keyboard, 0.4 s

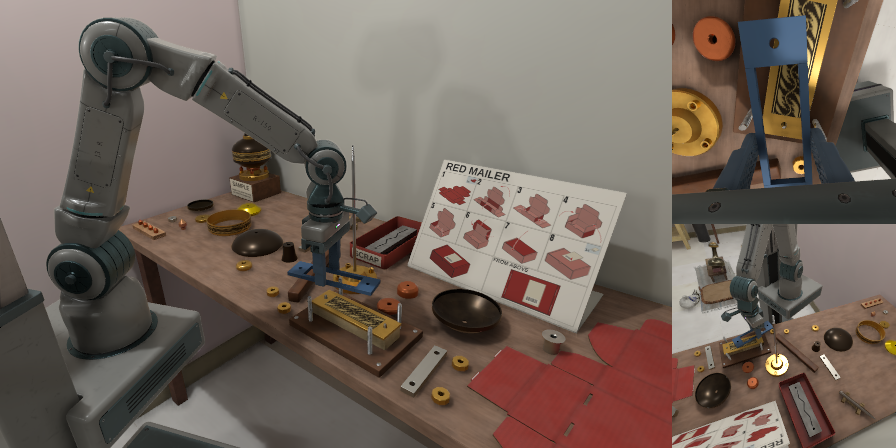R -29 420 721, -1 100 0, -45 0 -90, 49. Base. Camera 528, -1 40 92, 100 3 0

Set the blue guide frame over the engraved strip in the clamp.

> d33 f26 s31 e13 x10
